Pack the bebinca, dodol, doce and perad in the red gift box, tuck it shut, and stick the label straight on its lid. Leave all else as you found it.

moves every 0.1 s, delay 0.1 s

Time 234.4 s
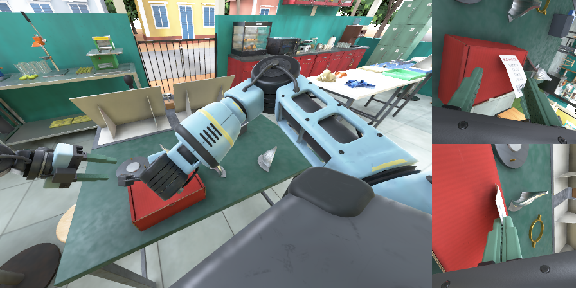C541 R456602325463571560463429561000e533532334 L416591324558566547555425538056e380566222 E467541

R507520489
R505521491
R504519494
R502516497
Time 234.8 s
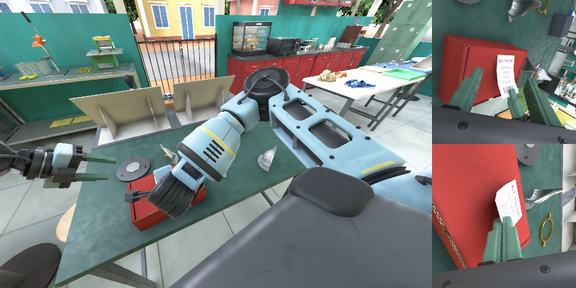C541 R458611320463571560463429561000e530538334 L416591324558566547555425538056e379566222 E467541

R501513498
R500508500
R500505500
hold
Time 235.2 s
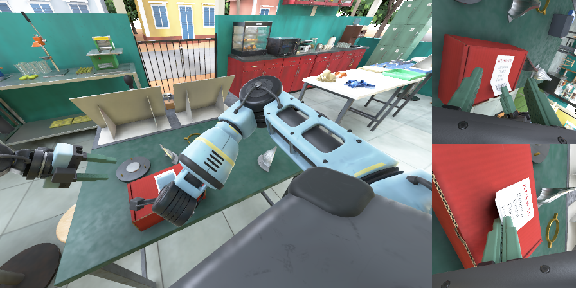C541 R459615319463571560463429561000e529541334 L416591324558566547555425538056e379566222 E467541

R500501501500500500511
hold
hold
hold
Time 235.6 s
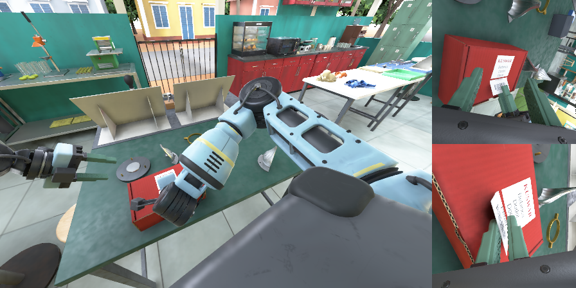C541 R459616319463571560463429561011e529541334 L416591324558566547555425538056e379566222 E467541

hold
R500500500
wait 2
R502495496
R505490491e498491498
R507486487
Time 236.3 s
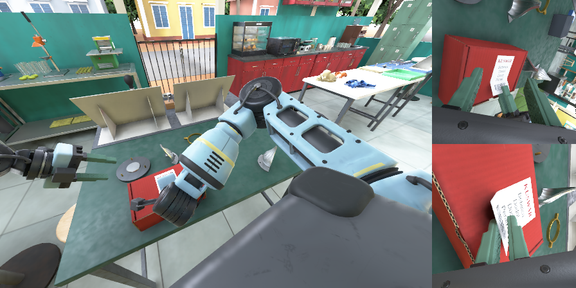C541 R460614318463571560464429561011e529539334 L416591324558566547555425538056e380566222 E467541

R507487487500500499489
R499503501
R492521514
R492525514500500500500
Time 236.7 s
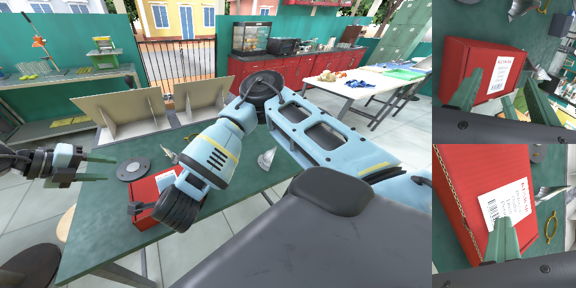C541 R460613317464571560463430561000e528540334 L416591324558566547555425538056e379566222 E467541

R496518507
R499509502
R500506500
R500501501
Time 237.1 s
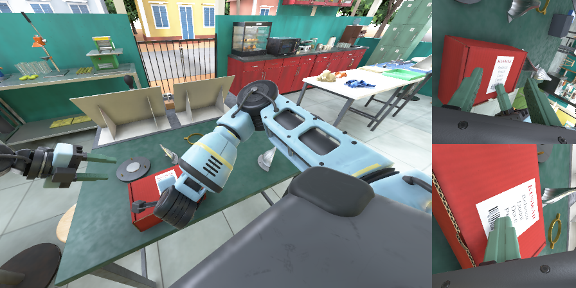C541 R458618320463570561464429560000e528543334 L416591324558566547555425538056e379566222 E467541

R498496503
R491493515e503491500
R485495526e503492500
R489503520
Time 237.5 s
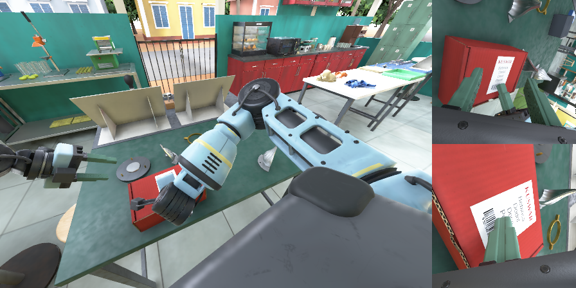C541 R456617324463571561463429560000e529540334 L416591324558566547555425538056e379566222 E467541

R495511508
R499509502
R500506500
R500501501
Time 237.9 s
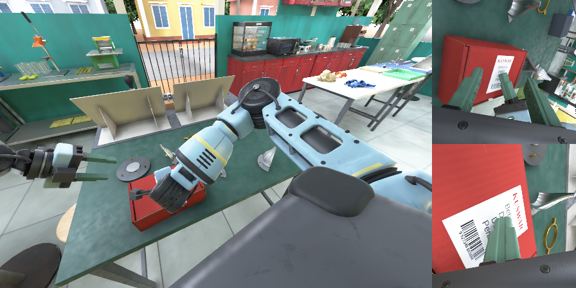C541 R453618328463570561464429560000e528542335 L416591324558566547555425538056e379566222 E467541

R498495504
R491493515
R485495524
R489504519
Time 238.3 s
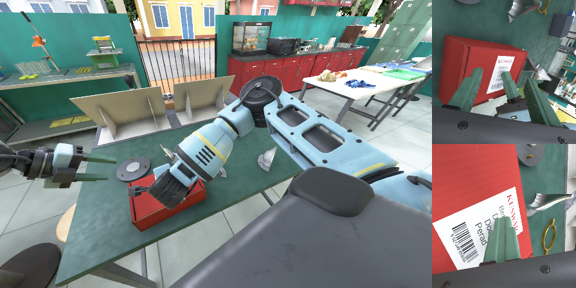C541 R452617330464571560463429560000e530540334 L416591324558566547555425538056e380566222 E467541

R495511508
R499509502
hold
hold
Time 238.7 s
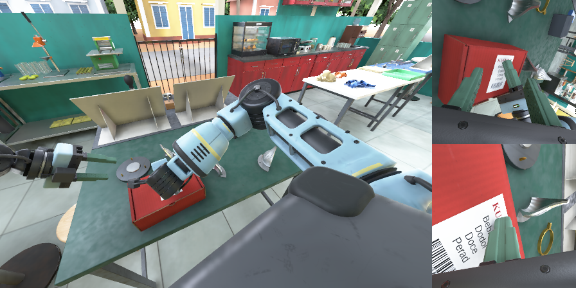C541 R448618336463570561463429560000e529542335 L416591324558566547555425538056e379566222 E467541

hold
hold
R500500501
R500492501499500500520e501491499
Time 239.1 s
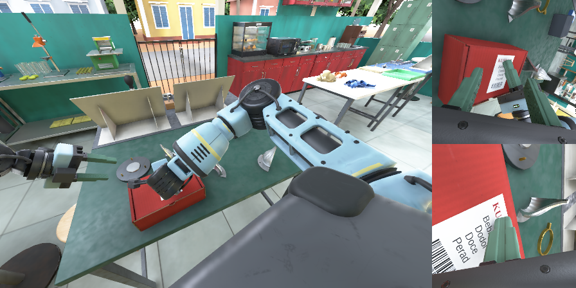C541 R449618336463571561463429560000e529542335 L416591324558566547555425538056e379566222 E467541

R501477498e504481499
R506463495500500500540
R521463499
R537468508500500500531
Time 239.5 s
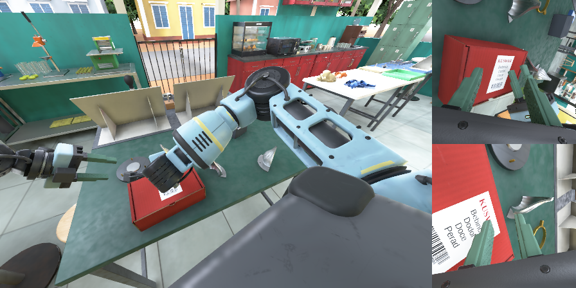C541 R451607335463571561463429560036e532535335 L416591324558566547555425538056e380566222 E467541

R548479516e553484507
R553487521500500500526e561488505
R555490522e566494501
R555488521500500500516e568497495
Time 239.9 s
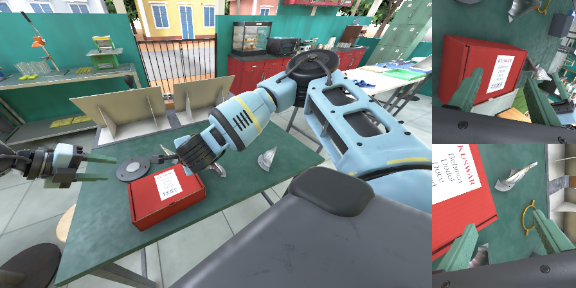C541 R475597344463570561463429560080e561527337 L416591324558566547555425538056e379566222 E467541

R554488521e570500490
R554488520e571509484
R555489520499500499500e573521478
R551487519
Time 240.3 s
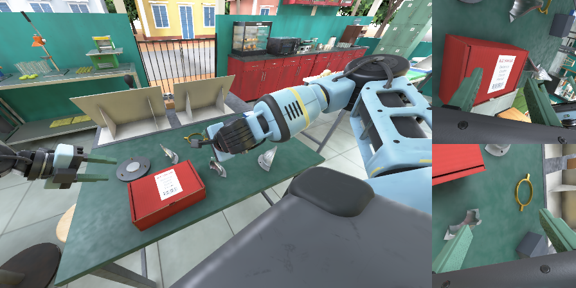C541 R495592352463570560463429560090e585529333 L416591324558566547555425538056e379567222 E467541

R533497511
hold
R499499501
hold
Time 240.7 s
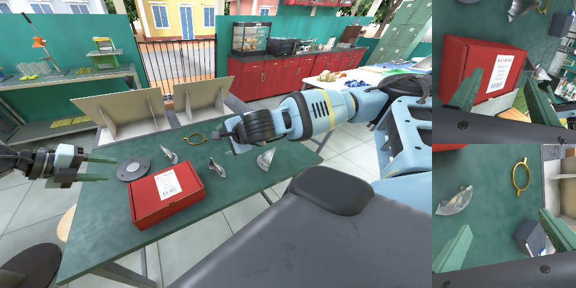C541 R506591356463571560463429560090e602536326 L416592324558566547555425538056e379566222 E467541

hold
R501500500
hold
hold
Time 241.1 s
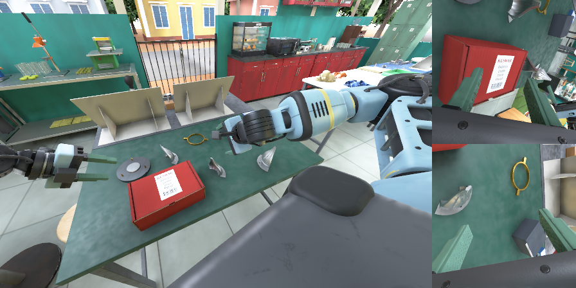C541 R506591357463571560463429560090e602535326 L416592324558566547555425538056e379566222 E467541

hold
hold
hold
hold
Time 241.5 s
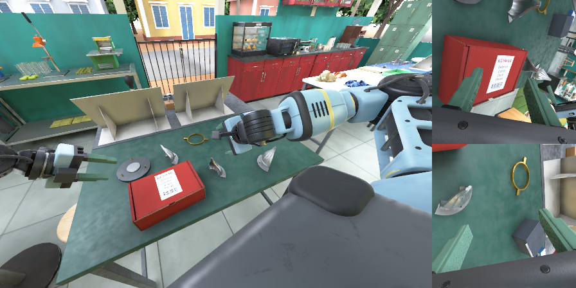C541 R506591357463571560463429560090e602535326 L416592324558566547555425538056e379566222 E467541

hold
hold
hold
hold
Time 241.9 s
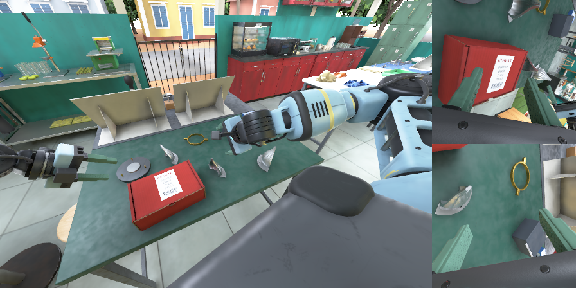C541 R506591357463571560463429560090e602535326 L416592324558566547555425538056e380566222 E467541

done
